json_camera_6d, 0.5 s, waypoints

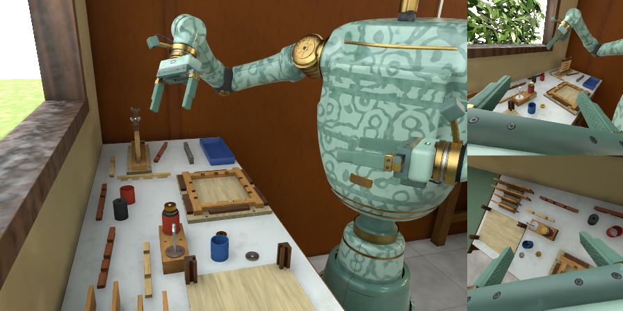R -157 -125 871, -19 96 -21, -78 -2 63, 110. L 212 -12 607, -81 -16 56, 58 -19 79, 110. Base. Camera 527, 2 -93 -36
{"right": {"position": [-0.157, -0.125, 0.871], "rotation": [-0.599, -0.285, -0.748, -0.777, -0.019, 0.630], "gripper": 0.110}, "left": {"position": [0.212, -0.012, 0.607], "rotation": [0.017, -0.969, -0.246, 0.582, -0.191, 0.791], "gripper": 0.110}, "base": [0.000, 0.000, 0.000]}

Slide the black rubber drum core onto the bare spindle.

{"right": {"position": [-0.222, -0.048, 0.881], "rotation": [-0.796, -0.209, -0.568, -0.550, -0.143, 0.823], "gripper": 0.110}, "left": {"position": [0.212, -0.012, 0.607], "rotation": [0.018, -0.969, -0.246, 0.582, -0.190, 0.790], "gripper": 0.110}, "base": [0.000, 0.000, 0.000]}
